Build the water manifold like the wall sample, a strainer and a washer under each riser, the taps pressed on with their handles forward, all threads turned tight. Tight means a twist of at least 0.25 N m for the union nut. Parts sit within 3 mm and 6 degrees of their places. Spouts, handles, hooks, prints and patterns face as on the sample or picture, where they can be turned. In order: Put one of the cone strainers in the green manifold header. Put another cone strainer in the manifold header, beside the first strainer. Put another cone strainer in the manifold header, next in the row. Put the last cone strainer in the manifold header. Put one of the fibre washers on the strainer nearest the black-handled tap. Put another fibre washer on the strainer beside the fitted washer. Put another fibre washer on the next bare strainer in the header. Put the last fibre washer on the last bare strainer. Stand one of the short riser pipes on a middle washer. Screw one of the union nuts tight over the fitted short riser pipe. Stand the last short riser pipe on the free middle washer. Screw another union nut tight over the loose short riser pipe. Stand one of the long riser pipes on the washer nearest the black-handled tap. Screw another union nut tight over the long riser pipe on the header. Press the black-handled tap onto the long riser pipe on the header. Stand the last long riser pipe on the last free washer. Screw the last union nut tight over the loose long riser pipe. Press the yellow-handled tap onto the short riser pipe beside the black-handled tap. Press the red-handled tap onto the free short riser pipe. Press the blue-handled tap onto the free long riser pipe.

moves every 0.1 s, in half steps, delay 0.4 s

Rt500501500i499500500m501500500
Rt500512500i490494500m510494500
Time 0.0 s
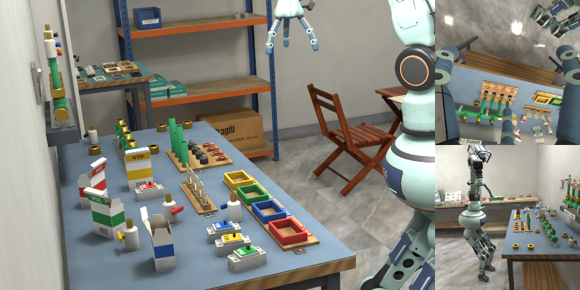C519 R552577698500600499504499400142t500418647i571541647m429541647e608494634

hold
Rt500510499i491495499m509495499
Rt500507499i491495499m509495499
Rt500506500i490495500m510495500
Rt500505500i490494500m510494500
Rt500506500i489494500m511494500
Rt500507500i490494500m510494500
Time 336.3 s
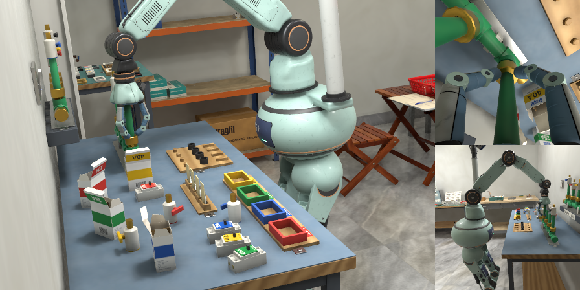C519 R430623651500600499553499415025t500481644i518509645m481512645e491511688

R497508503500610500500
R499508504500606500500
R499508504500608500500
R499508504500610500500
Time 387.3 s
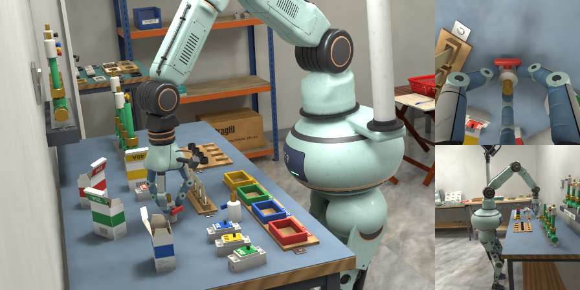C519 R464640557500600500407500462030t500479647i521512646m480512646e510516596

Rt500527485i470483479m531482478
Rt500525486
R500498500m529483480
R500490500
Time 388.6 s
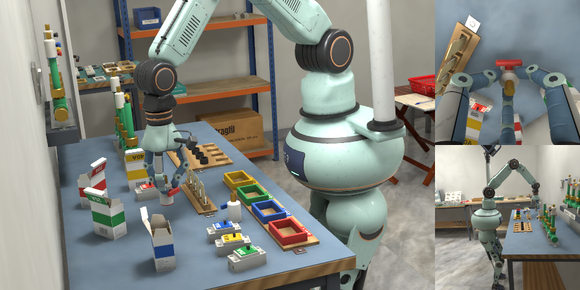C519 R463627559499600500408499460023t500483645i518511646m482511645e514508601

R467454588502480501500
R467462590502478499500
R466466594502478499500
R465468596502478501500
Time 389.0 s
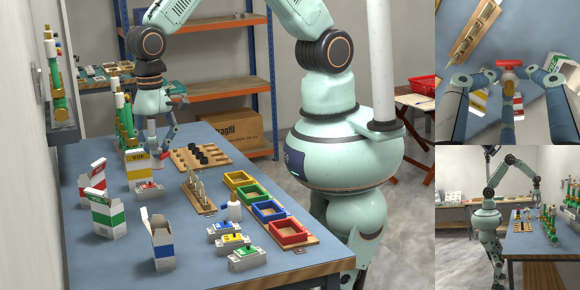C519 R458610574500600499414499449023t500483645i518510645m483511645e519499613

R465470598500476500500
R466472594500476500500
R465472596502478501500
R467472597502478501500
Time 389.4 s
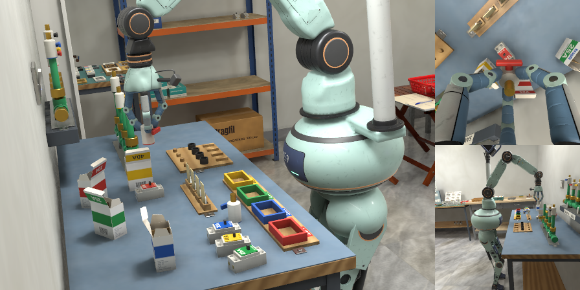C519 R451601594500600500423500436023t500484645i518510645m482511645e520495623

R467472597502476501500t500529481i463479470m537478470
R465470598502476501500i463479469m537478469
R465470598502478499500t500531479i461478467m539477467
R465472598502478501500
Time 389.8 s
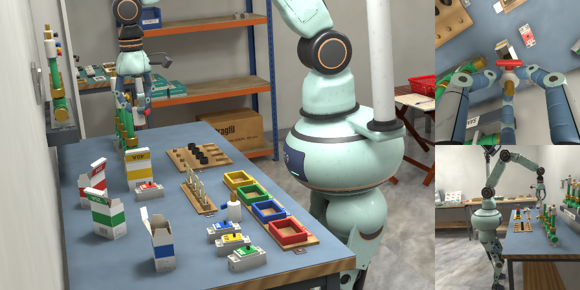C519 R443595615500600499436499423023t500484645i518510645m482511645e519494631

R465472596502476501500m539477466
R467472597502476501500
R467478599500478500500
R465490596500478500500
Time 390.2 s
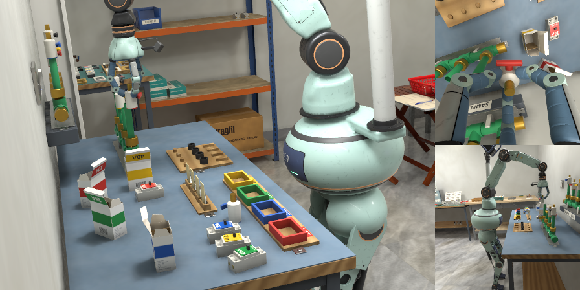C519 R435588637500600499450500413023t500484645i518510645m482511645e516495639

R470516579502482501500
R479540558502486501500
R491542531502492501500
R497536512t500529481i463479469m537479469
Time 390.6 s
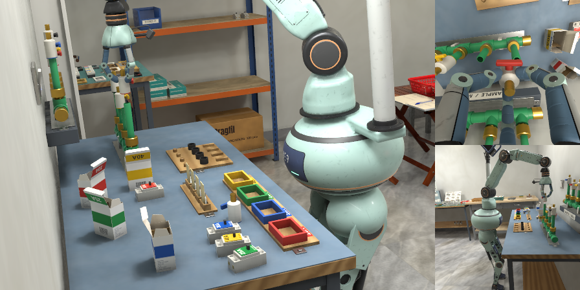C519 R428582659500600499467499406023t500484645i518511645m482511645e511499647

R500518500
R501506498t500525485i467481476m533481476
Rt500522488i471483480m530483480
hold
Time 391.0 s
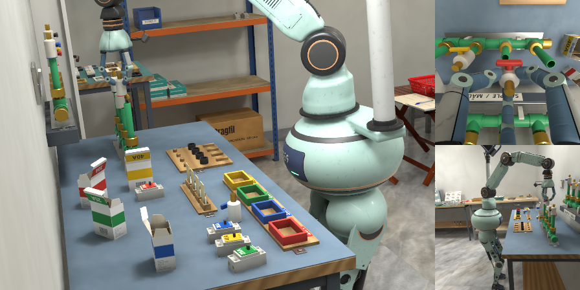C519 R423589672500600500477500403023t500484645i518511645m482511645e505505653

R500500500
R499504502
R501508504
R500510506
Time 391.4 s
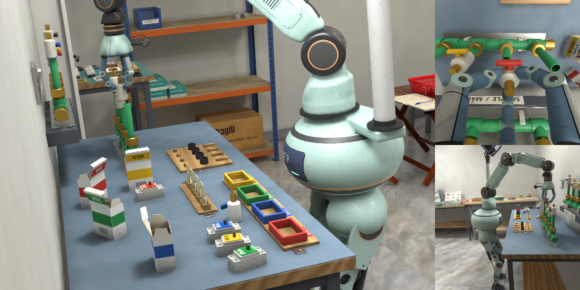C519 R423591672500600500477500403023t500483645i518511645m482511645e504506653

R501510504
R501510502
R500508500
R500508500
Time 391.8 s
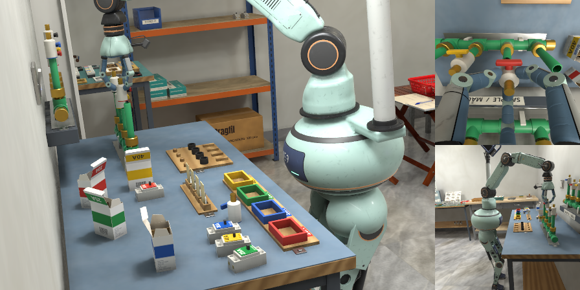C519 R423592672500600500477500403023t500483646i518510645m482511645e504506654

R500510500
R500510500
R500510500
R500508500t500523487i470484479
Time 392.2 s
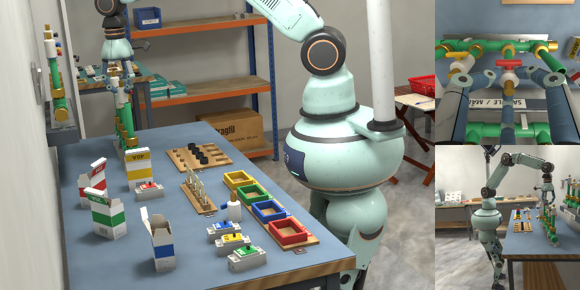C519 R423594673500600500477500403023t500483646i518510645m482511645e504507654

R500508500
R500510500
R500510500
R500510500
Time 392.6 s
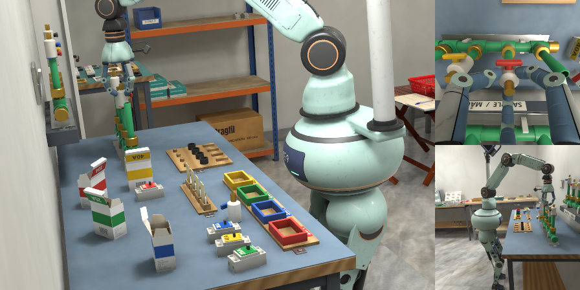C519 R423597673500600500477500403023t500483646i518510645m482511645e503507654

R500510500
R500510500
R500510500
R500510500
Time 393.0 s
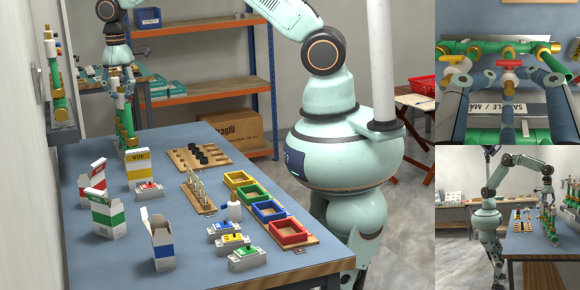C519 R423599673500600500477500403023t500483646i518511645m482511646e503508654

R500510500
R500510500
R500508500
R500500500t500527484i466481474m534481474
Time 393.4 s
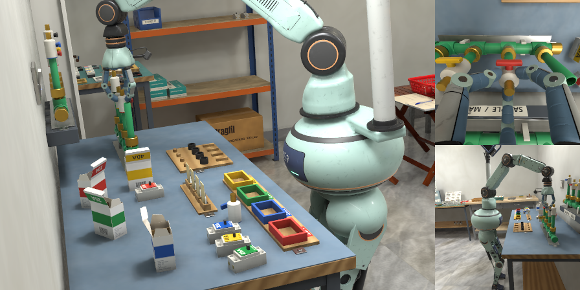C519 R423601673500600500477500403023t500483646i518511645m482511646e502508654

Rt500527483i465481473m535480473
R500500500
hold
hold
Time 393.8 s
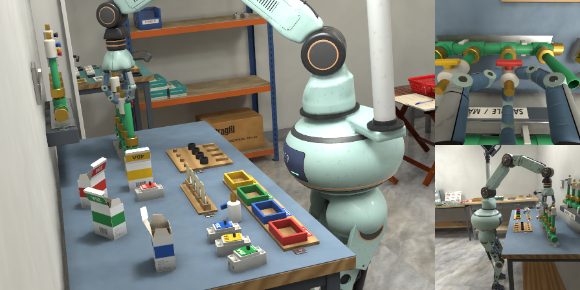C519 R423602673500600500477500403023t500483646i518511645m482511645e502509654

hold
R500506500t500523487i469483478m531483478
R500512500t500522487i470484479m530484479
R500516500t500524486i469482477m532483477
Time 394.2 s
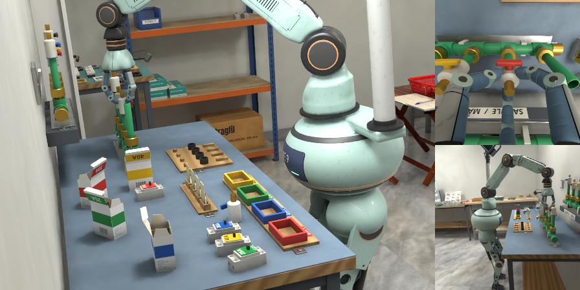C519 R423602673500600500477500403023t500483645i518511645m482511645e502509654

R500522500t500527483i465481473m535481473
R500528500t500530481i463479469m538479469
R501532498t500532478i462478468m539477467
R501536498
R501540498
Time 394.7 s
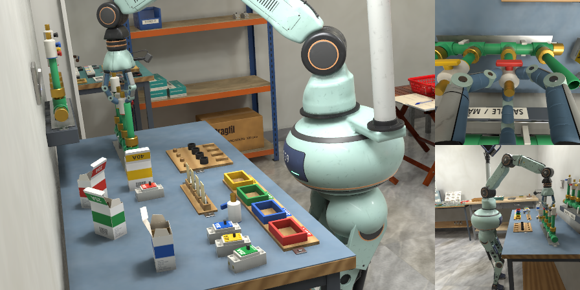C519 R423603673499600500477500403023t500483645i518511645m482511645e502509655

R501540498
R501538498
R501528498
R501518498
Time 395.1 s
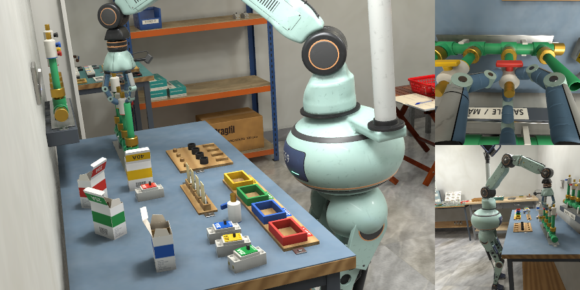C519 R423603673498600500477500403022t500484645i518510644m482511645e501509655

R501506498
R501496498
R501496498
hold
hold
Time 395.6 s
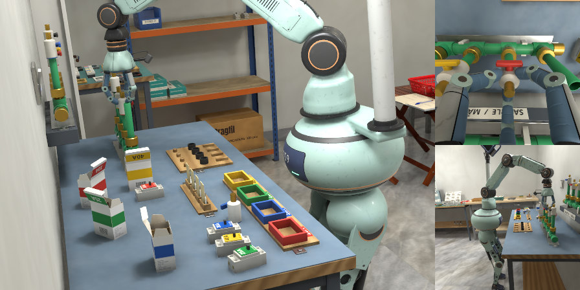C519 R423603673499600500477500403022t500484645i518510644m482511645e502509655

hold
hold
R500500500
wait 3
Rt500520489i474485484m526485484
R501498498t500504498i495497498m505497498
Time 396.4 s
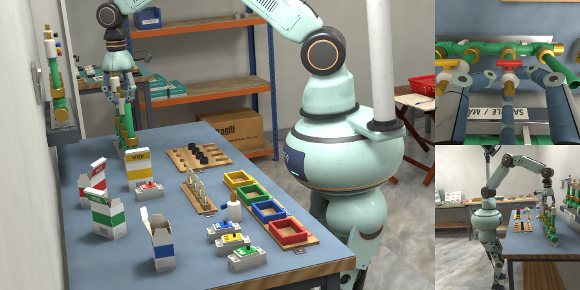C519 R423603673500600500477500403023t500484645i518510645m482511645e502509655

Rt500498500i501501500m499501500
R502498501t500497500i503502500m497502500
Rt500492500i505503500m495503500
Rt500490500i507504500m494504500
Rt500493501i507504501m496502501
Ri507504502
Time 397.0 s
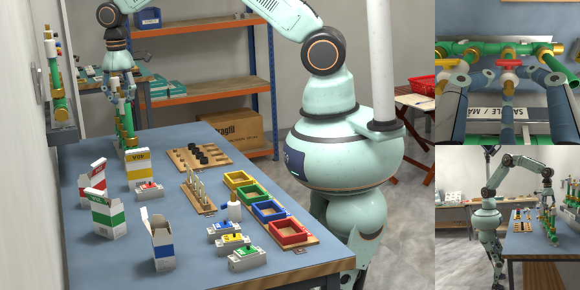C519 R423602673500600500477500403028t500480646i520511646m480511646e502509654

Ri505503502
Ri501500501
R500496500i497498500
R500482500
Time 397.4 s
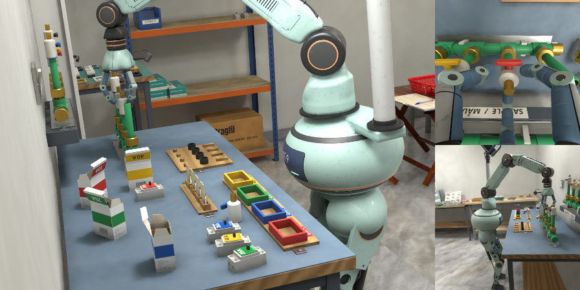C519 R423602673500600500477500403043t500471646i526515646m475515646e502508654

R501464498
R504444495
R513442479
R532466447
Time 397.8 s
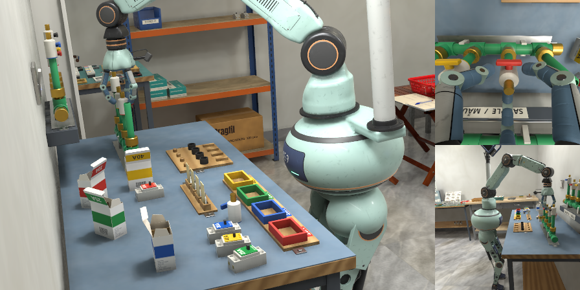C519 R423601673500600500477500403044t500471647i527516647m475515647e502508654

R550496423500502500500
R555514414
R555520412498502499500
R554522416498504499500
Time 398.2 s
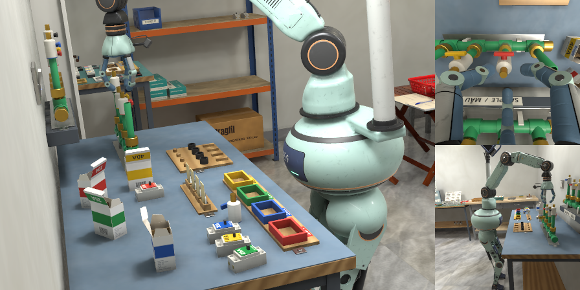C519 R425591670500600500477500403043t500471647i526515647m474515647e506505653

R555522414
R555522412501502498500
R555522414499502498500
R552522415498504499500
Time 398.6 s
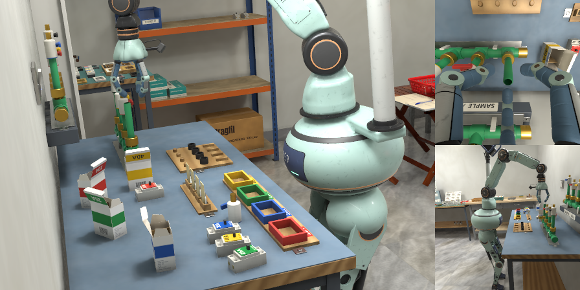C519 R437594651499600500475500403043t500471647i526515647m474515647e515496645

R552522415
R555524414498502499500
R555522414498502499500
R554522416498502499500
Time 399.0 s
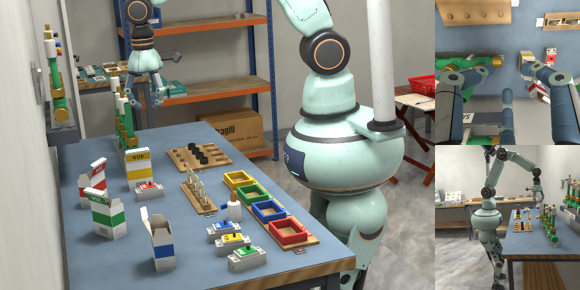C519 R450599632500600500473500404043t500471647i526515647m475515647e523491638

R554522416498502499500
R555522414498504499500
R555522414
R555522414498502499500
